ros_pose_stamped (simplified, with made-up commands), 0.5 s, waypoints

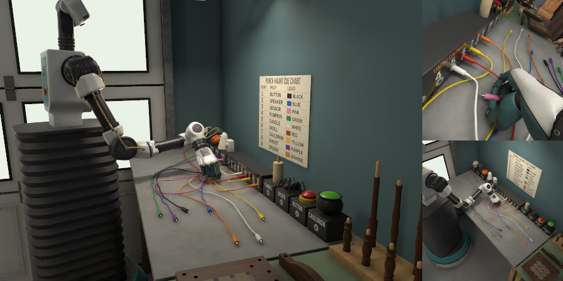R 462 -434 6, 23 -8 -97, -30 -95 0, 0, tips 18 35 105, 20 56 108, 7 44 68, -9 40 60, -21 40 54. Base. Camera -270 -1491 419, 55 82 -19, 83 -56 -2
pose: {position: {x: 0.4616, y: -0.4344, z: 0.0063}, orientation: {x: 0.981, y: -0.151, z: 0.120, w: 0.020}}
gripper: {position: 0.0000}
thumb: {thumb_x: 0.0176, thumb_y: 0.0351, thumb_z: 0.1053}
index: {index_x: 0.0203, index_y: 0.0562, index_z: 0.1077}
middle: {middle_x: 0.0066, middle_y: 0.0437, middle_z: 0.0678}
ring: {ring_x: -0.0094, ring_y: 0.0401, ring_z: 0.0600}
little: {little_x: -0.0206, little_y: 0.0400, little_z: 0.0545}
base: {forward: 0.0000, left: 0.0000, turn_left: 0.000}

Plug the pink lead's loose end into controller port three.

pose: {position: {x: 0.4761, y: -0.4193, z: 0.0334}, orientation: {x: 0.981, y: -0.151, z: 0.120, w: 0.020}}
thumb: {thumb_x: 0.0186, thumb_y: 0.0388, thumb_z: 0.1037}
index: {index_x: 0.0192, index_y: 0.0521, index_z: 0.1056}
middle: {middle_x: 0.0066, middle_y: 0.0448, middle_z: 0.0633}
ring: {ring_x: -0.0100, ring_y: 0.0406, ring_z: 0.0572}
little: {little_x: -0.0208, little_y: 0.0404, little_z: 0.0519}
base: {forward: 0.0004, left: 0.0002, turn_left: 0.000}
